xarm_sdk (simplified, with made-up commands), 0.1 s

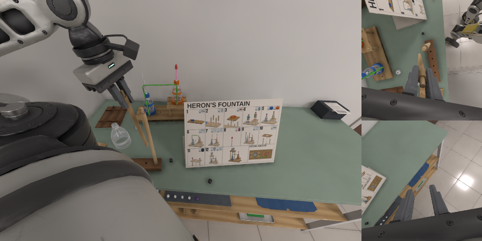R 430 -319 381, 57 0 -82, 0 -100 0, 31. L 203 381 359, 18 -4 -98, -93 -34 -15, 14. Base. Head 45 43. Camera 98 58 570, 51 51 -69, 71 -71 0
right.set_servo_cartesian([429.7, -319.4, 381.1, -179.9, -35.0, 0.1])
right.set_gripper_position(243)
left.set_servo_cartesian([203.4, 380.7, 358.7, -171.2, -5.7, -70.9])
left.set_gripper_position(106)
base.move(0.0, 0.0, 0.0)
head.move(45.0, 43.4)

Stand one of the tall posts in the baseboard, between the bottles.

right.set_servo_cartesian([430.1, -319.1, 381.3, -179.9, -35.0, 0.1])
left.set_servo_cartesian([222.6, 395.9, 401.1, -159.4, -2.7, -65.8])
left.set_gripper_position(0)
head.move(44.8, 43.5)
